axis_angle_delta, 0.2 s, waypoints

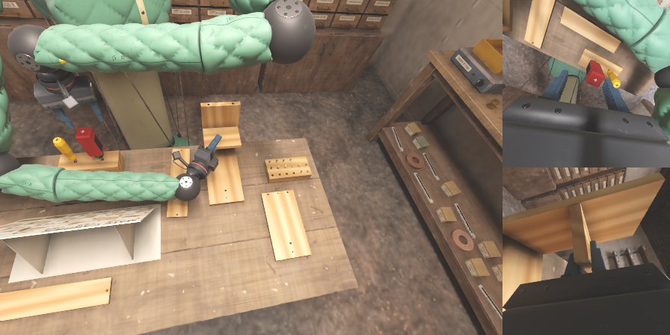R 505 106 158, -50 86 1, 0 -1 100, 16. L 354 -228 303, 1 0 -100, -21 -98 0, 66. Base. Camera 950 -182 868, -35 39 -85, 58 80 13

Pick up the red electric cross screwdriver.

right position: 0.0 0.0 0.1; rotation: 0.50 0.81 -0.31 0.8; gripper: 0.0
left position: -2.8 -2.2 -2.8; rotation: -0.03 0.04 -1.00 10.5
base: 0.0 0.0 0.0
